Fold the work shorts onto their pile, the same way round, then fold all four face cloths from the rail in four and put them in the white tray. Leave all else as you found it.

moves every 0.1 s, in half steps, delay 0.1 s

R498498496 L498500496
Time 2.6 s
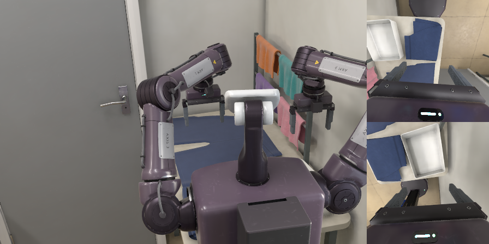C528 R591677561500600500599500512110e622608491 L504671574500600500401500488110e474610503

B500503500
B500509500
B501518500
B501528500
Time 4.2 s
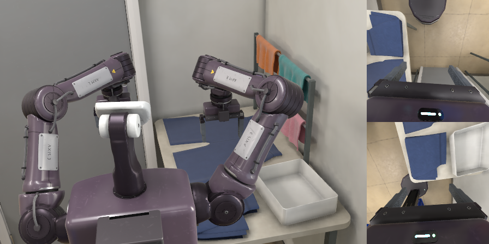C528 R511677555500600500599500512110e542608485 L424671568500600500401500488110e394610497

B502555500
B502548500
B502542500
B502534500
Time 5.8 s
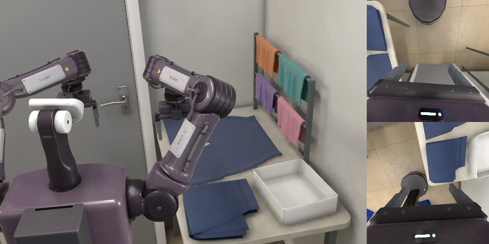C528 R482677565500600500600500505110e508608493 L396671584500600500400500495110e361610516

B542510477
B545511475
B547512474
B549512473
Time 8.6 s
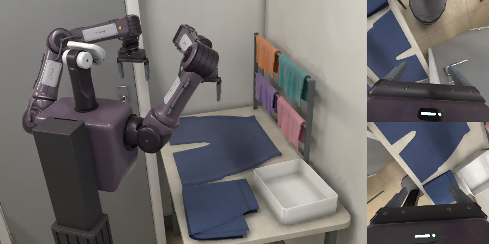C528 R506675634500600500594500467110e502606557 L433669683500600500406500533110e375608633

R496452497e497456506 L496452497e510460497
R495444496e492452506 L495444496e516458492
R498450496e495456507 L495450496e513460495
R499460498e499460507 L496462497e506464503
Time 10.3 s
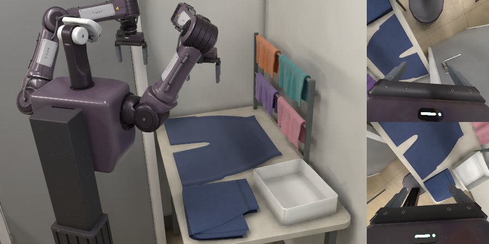C528 R506657634500600500594500467110e503588557 L434654684498600500408498539110e376591634

L506542508503526505500e511522526
L509552509503532505500e512528532
L512560510503536505500e514532531
L517568507505542506500e515534533
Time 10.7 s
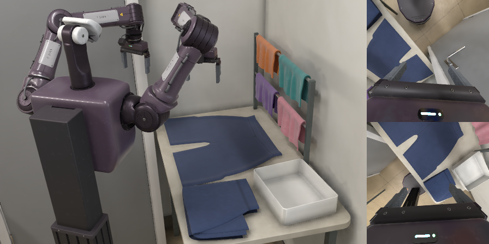C528 R506657634500600500594500467110e503588557 L436665686494600503420493559110e377596640

L522574507505548506500e516538535
L529580503505554504500e517544536
L536586499505558502500e515550537
L542590494506562499500e514556540
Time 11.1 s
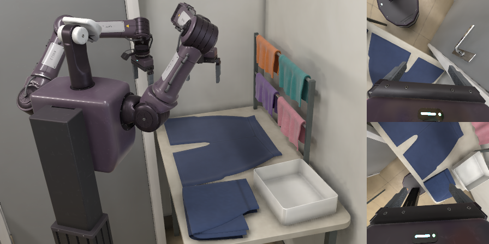C528 R506657634500600500594500467110e503588557 L443683687493599510450488586110e380605648

L548592488508564498500e514562540
L555592480509566495500e515568537
L564590471510568493500e514574535
L569586464511566487500e511578535
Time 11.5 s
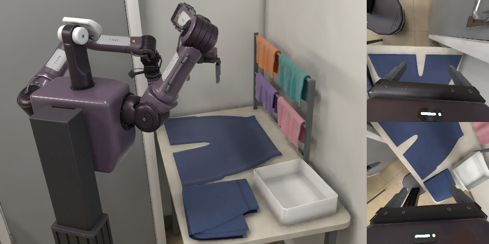C528 R506657634500600500594500467110e503588557 L456704684503598517498483598110e383619656

L573580455514564484500e510582531
L577572448518564482500e505588527
L578558443518560479500e507596521
L578546441522554477500e506596515
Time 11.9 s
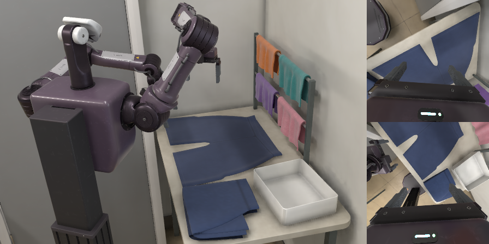C528 R506657634500600500594500467110e503588557 L474720673525594522541469586110e384638662

L572532444525546475500e498598510
L566518445525540475500e496602502
L556506452529532478500e494604497
L545498465532522479500e492602489
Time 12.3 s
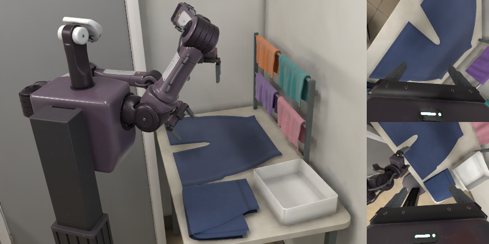C528 R506657634500600500594500467110e503589557 L489725661548583529557445561110e384660663

L528490476532512483500e490602481
L512484489532506488500e484600474
L498482496530500493500e484596465
L486484503527494499500e484590461
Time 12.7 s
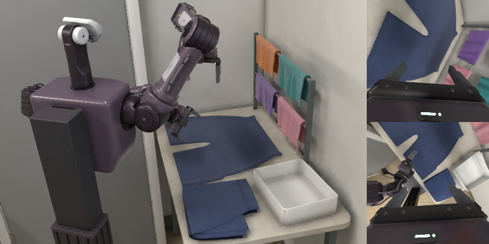C528 R506657634500600500594500467110e503589557 L493723658557570544555428543110e381682657

L478484505520490503500e485584454
L472484508513488507500e485578449
L466486509505488509500e485572447
L463490511497488508500e485564445
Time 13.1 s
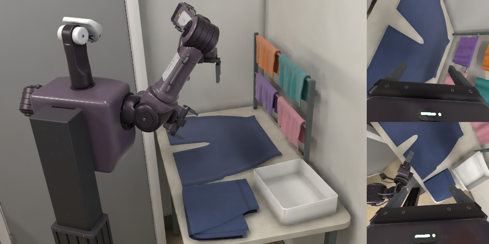C528 R506657634500600500594500467110e503589557 L488720660549568555555427541110e377701646

L459494512492490506500e483554446
L456498514488490507500e485548445
L453506518484490508500e487542446
L450514517484492508500e487536446
